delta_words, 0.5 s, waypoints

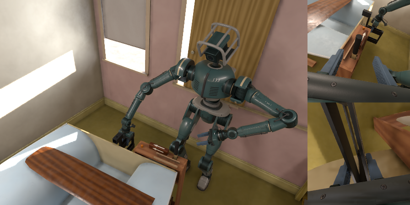R -184 1304 1254, -6 99 -12, 89 0 -46, 32. L 325 985 994, -85 49 20, 23 1 97, 65. Base. Camera 1873, 2 58 82, 100 -4 0

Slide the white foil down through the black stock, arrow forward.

R right 3 up 16 away 3 open 39 L right 0 B500500500
